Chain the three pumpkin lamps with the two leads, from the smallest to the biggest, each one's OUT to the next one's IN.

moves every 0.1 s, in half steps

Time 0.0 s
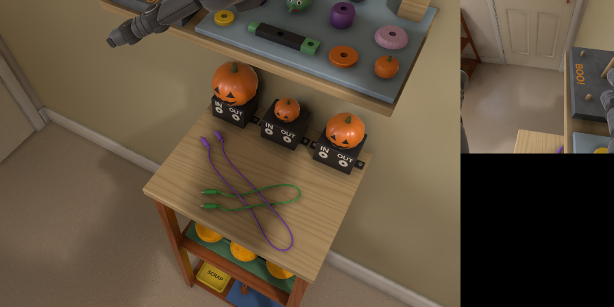C555 R472584380420548536542501591152t500408677i515590678m485590678e604509264

R496498499
B496501500
B485503500
B471506500
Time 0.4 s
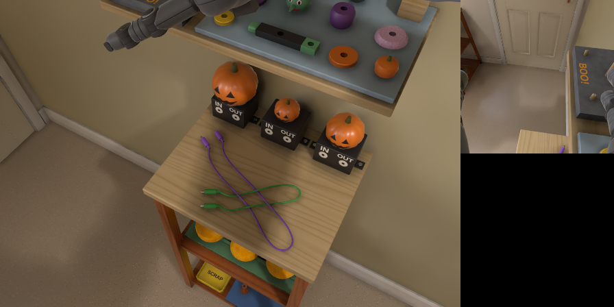C555 R470585377420548536542501591152t500408677i515590678m485590678e602509261

B458509500
B449511500
B446512500
B446512500
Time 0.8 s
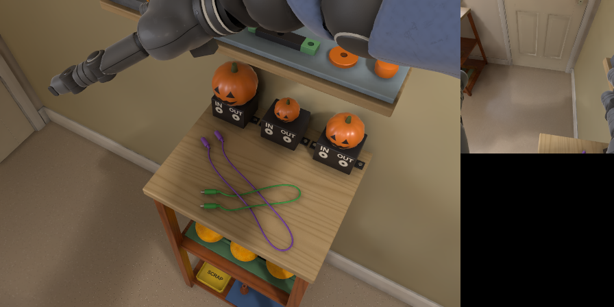C555 R457584355420548536542500591152t500408677i515590678m485590678e591508242

B449511500
B457509499
B470506499
B484503500
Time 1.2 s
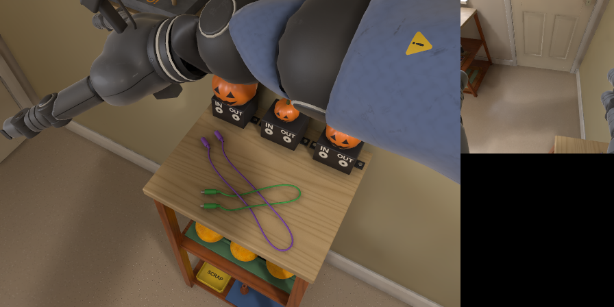C555 R449584341420548537542500591152t500408677i515590678m485590678e581509227

hold
hold
hold
hold
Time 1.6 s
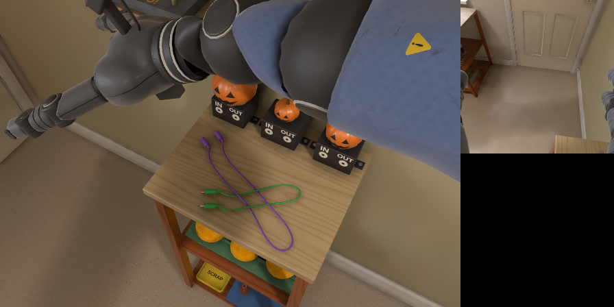C555 R449585342420548536542501591152t500408677i515590678m485590678e581509226

hold
hold
hold
hold
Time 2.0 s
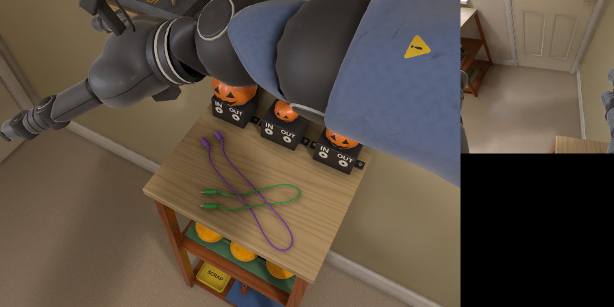C555 R449584341420548536542501591152t500408677i515590678m485590678e581509225

hold
R499498498498502499500t500501500i500499500m500499500
R505504497491508503500t500509500i500491500m500491500
R514512496481514509500t500512500i500488500m500488500
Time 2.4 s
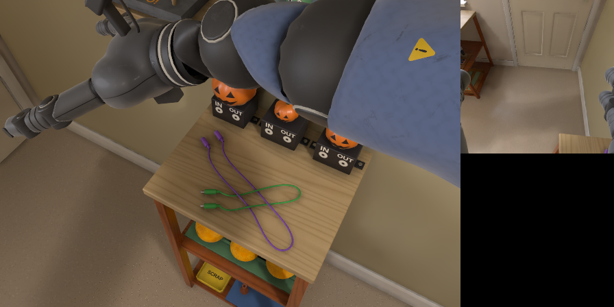C555 R450585341421548537546507589148t500414677i515584679m485584679e581509225

R526520497470522516500t500511500i500489500m500489500
R534526500461530520500t500509499i500490499m500490499e561564499
R540534497453536524500t500507500i500489500m500489500
R546538499448540528500t500506500i500489500m500489500
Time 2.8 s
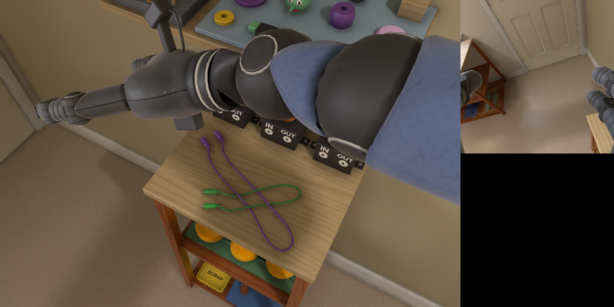C555 R459592341422547541561542568122t500426677i515570678m485570678e592520224

R544538499445542530500t500506500i500489500m500489500
R540542497445542530500t500507500i500489500m500489500e546552487
R542542498447542532500t500507500i500489500m500489500e542550485
R542542498447542532500t500508500i500489500m500489500e542552485
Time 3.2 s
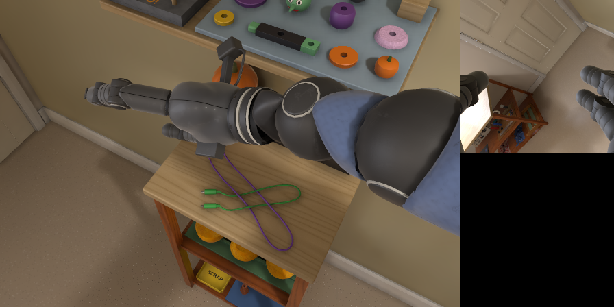C555 R469602341424546547560577522101t500433677i515557678m485557678e602532221

R542542500449542533500t500508500i500489500m500488500e540552485
R539544501448542535500t500509500i500488500m500488500e536552486
R535544500449540537500t500509500i500488500m500488500e533552487
R535544500449542537500t500509500i500488500m500488500
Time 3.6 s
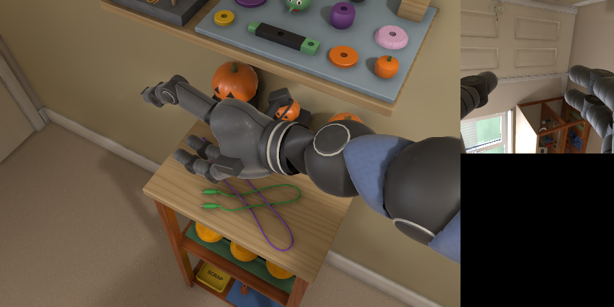C555 R479612342427544553534590472077t500444677i515543678m485543678e610542218

R534544500449542537500t500509500i500488500m500488500
R532544499451542540500t500511500i500488500m500488500e529552486
R529544500453540540500t500511500i500487500m500488500e524548488
R527544502453540540500t500512500i500494500m500494500e524548488
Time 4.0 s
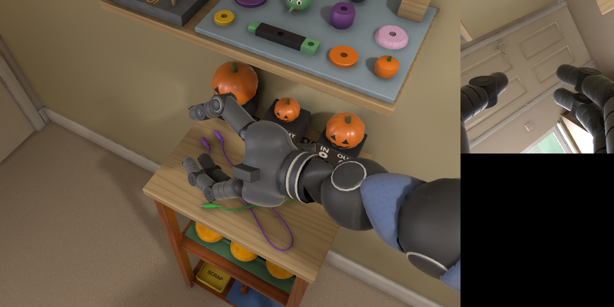C555 R487622342431542559492576436050t500457677i515529678m485529678e616553215

R526544504452540542500t500512500i500495500m500495500e521550492
R524544503454542543500t500513500e522550490
R522544504455542545500t500503499i500497499m500497499e519550493
R520544504455540545500t500510497i500491498m500491498e516548494
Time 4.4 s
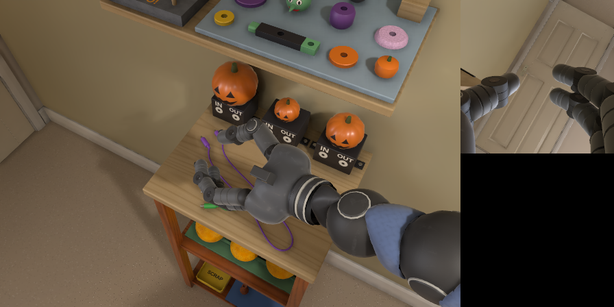C555 R493633344436541565448540424036t500468677i515526678m485526678e620563214

R517542505457540546500t500503499i500498499m500498499e513546498
R515544506457540548500t500511497i500493498m500493498e513544498
R512542508459540548500t500500501i500504501m500504501
R509542511460540549500t500503500i500499500m500499500
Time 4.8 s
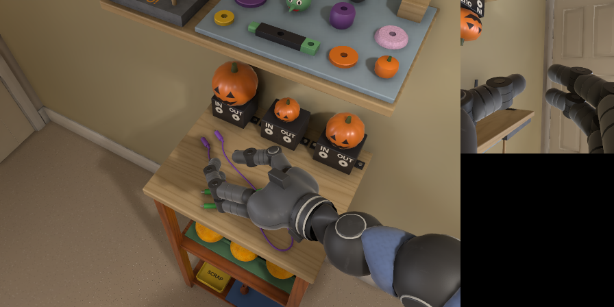C555 R497643346442540571421492439025t500475675i515522677m485522677e622572214

R507542512460542551500t500497502i500505501m500505501
R507544512462542551500i500503501m500503501e503544511
R504542514464540552500e500540513
R501542517465540554500e499544516
